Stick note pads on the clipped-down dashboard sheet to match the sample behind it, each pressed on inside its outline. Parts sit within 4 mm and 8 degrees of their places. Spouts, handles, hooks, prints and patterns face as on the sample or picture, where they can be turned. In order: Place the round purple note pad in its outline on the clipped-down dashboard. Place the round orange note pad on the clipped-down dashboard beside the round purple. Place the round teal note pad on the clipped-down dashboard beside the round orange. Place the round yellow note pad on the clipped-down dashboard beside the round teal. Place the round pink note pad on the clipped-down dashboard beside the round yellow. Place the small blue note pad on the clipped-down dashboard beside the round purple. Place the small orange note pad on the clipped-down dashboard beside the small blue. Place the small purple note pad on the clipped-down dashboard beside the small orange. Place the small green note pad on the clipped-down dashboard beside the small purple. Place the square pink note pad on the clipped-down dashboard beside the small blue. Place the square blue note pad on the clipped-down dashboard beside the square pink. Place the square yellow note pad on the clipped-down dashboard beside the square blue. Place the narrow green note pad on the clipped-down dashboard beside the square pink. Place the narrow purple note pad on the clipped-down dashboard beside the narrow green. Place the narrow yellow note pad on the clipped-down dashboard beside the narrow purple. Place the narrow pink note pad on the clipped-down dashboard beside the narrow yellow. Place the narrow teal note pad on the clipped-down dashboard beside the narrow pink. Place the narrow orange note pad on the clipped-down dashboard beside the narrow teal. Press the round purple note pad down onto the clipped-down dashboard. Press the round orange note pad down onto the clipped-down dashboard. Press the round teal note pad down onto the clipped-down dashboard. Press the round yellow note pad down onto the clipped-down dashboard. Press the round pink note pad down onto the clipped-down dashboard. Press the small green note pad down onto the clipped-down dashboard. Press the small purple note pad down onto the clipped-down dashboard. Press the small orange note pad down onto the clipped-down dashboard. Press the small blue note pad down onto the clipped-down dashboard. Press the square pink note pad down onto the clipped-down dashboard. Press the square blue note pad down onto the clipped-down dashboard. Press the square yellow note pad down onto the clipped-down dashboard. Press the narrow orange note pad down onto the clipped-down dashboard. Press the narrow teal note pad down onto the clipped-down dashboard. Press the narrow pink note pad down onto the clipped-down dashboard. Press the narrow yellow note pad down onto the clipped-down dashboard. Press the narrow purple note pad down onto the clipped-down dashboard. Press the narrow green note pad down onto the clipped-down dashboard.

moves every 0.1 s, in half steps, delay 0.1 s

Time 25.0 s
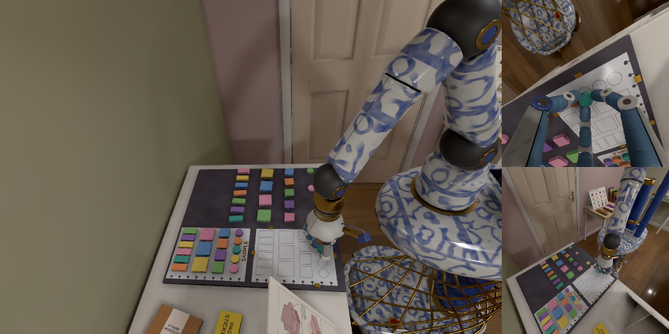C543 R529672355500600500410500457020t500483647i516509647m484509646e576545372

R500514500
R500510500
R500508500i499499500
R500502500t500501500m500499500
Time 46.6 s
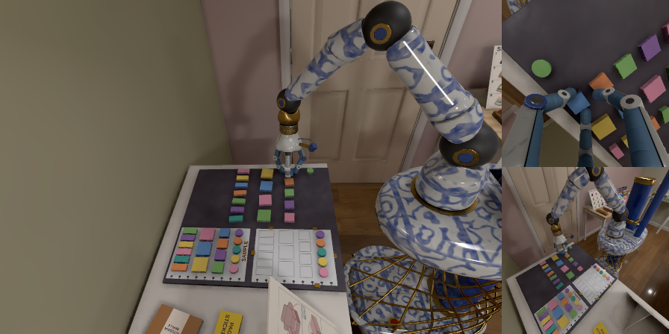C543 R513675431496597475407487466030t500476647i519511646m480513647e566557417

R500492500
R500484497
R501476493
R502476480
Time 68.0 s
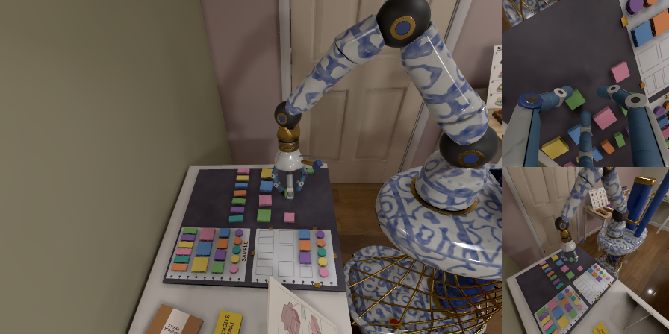C543 R512670406498597477411488456044t500470647i525515647m474515647e568551405

R500500503
hold
hold
hold
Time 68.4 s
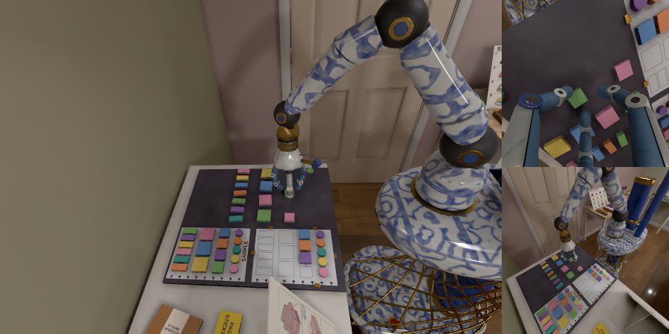C543 R512671407499597477411489456044t500470647i525515647m474515647e567552405

R499508499
R499516499
R499518499
R500516500t500503500i497498500m502498500
R500514500t500505500i495497500m504497500
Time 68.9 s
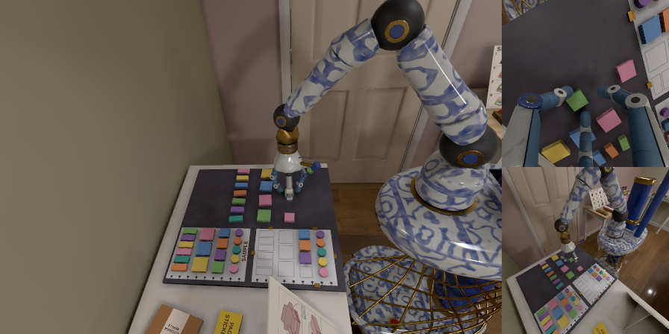C543 R512673406499597477411489456044t500470647i525515647m474515647e566553405

R500510500t500505500
R500506500t500505500i495498500m504498500
Rt500505500m504497500
Rt500503499i497498499m503498499
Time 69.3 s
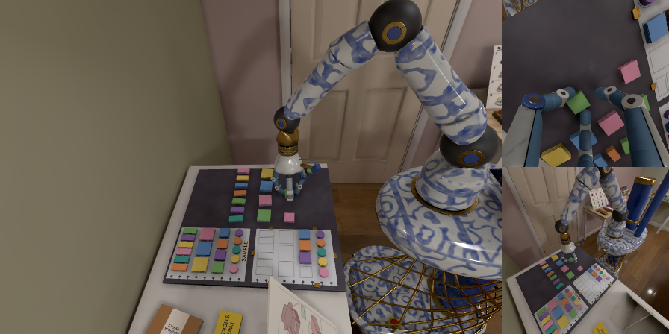C543 R512675407499597478411489456035t500474647i521512647m477513647e565554406

hold
Rt500504499i498498499m502498499
R497502497
hold
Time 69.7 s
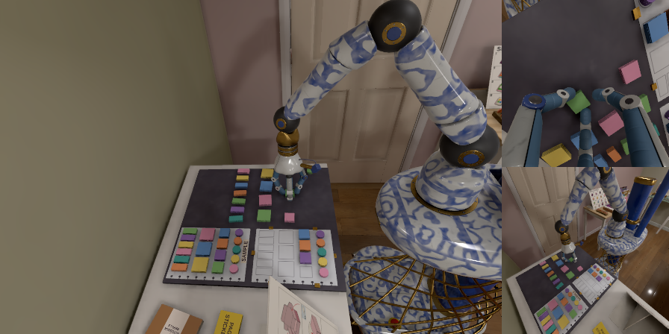C543 R512675407500597478411490456031t500474646i518510646m480512646e565554406

R499500499
hold
R500498500
R500492500
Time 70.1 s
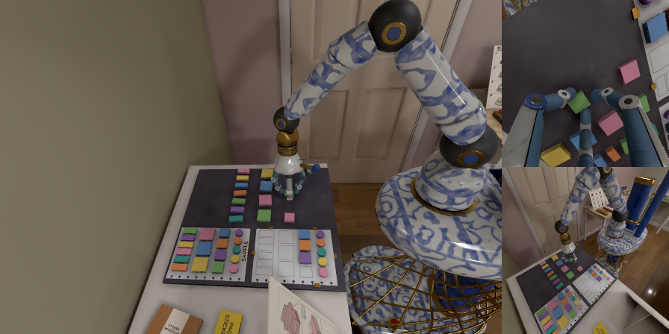C543 R512675407499597478411489456029t500476647i517509646m480512646e565554406

R500482497
R501476493
R501478479
R502482460
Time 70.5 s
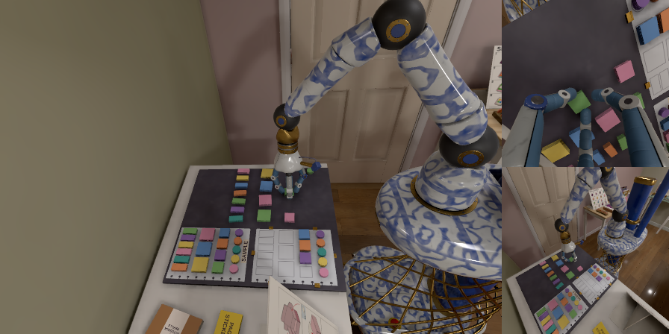C543 R512672406499597477411489456029t500476647i517509646m480513647e567552405

R504486435500502500500
R506490412
R507494397
R507496391
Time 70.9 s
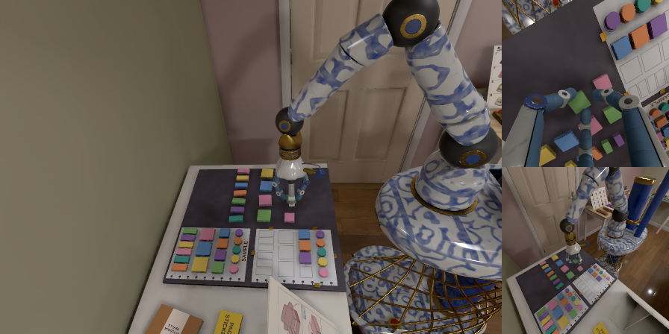C543 R513669393499597478411489457029t500476647i517509646m480513647e569549398

R508498389
R508498389499502501500
R510500388
R508504389
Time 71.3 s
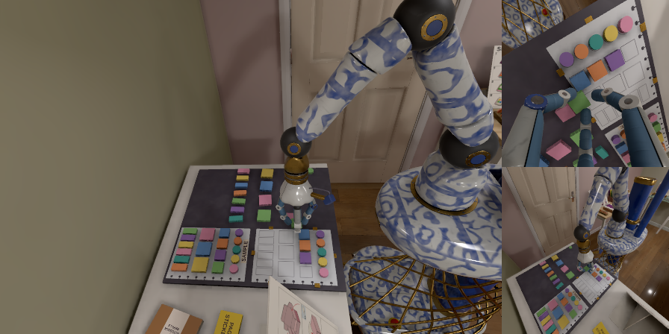C543 R514668369499598478410489457029t500476647i517509646m480513647e570547389

R506506398e496506449
R506506409
R507506429
R503506450
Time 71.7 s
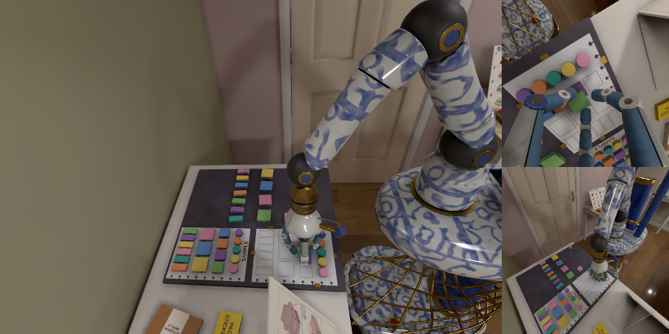C543 R516669347499598478410489458029t500476647i517509646m480513647e570548378

R501506470
R502504483
R501502493
R500500497500502500500
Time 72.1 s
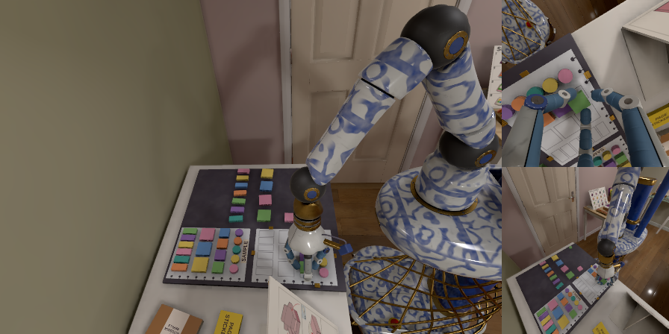C543 R517671339498597478410489458029t500476647i517509646m480513647e569550374

R500500500
R500500500
hold
hold
R501508501
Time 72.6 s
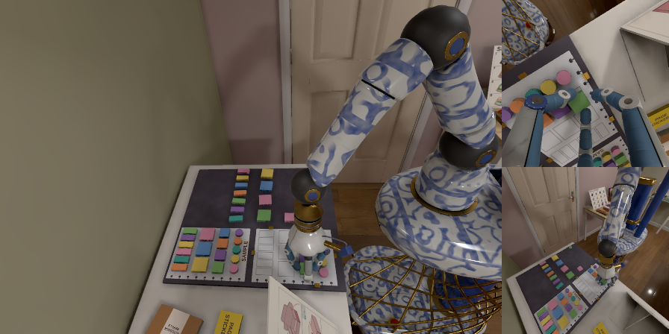C543 R517671339498597478410489459029t500476647i517509646m480513647e568550374

R501514501t500502499
R500516503
R500514503
R500512500
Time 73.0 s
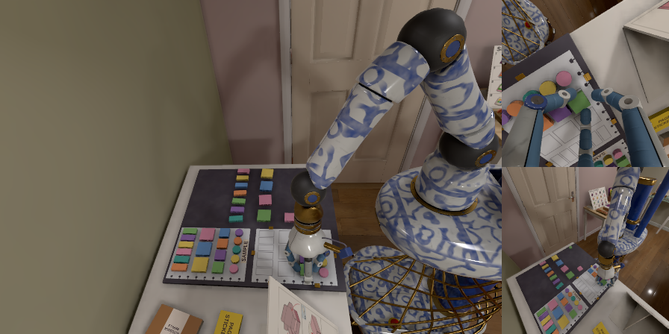C543 R517673339498597478410489459029t500476647i517509646m480513647e567551374

R500508500t500501500m501499500
R500502500
R500500500t500499500m499500500
Rt500498500i501501500m499500500
Rt500497500i502501500m498501500
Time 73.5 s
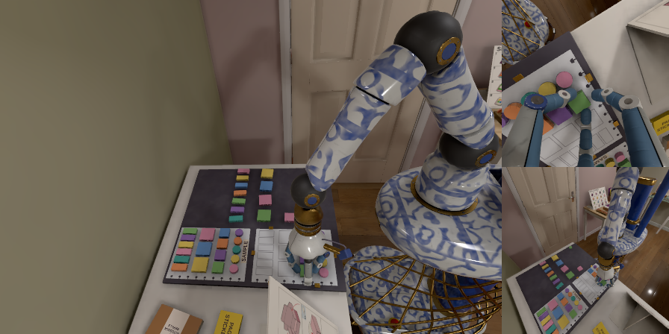C543 R517675339498597478410489459029t500476646i517509646m479513647e566551374

hold
Ri502501500m498501500
R500498500t500498501
R497496500m498500500
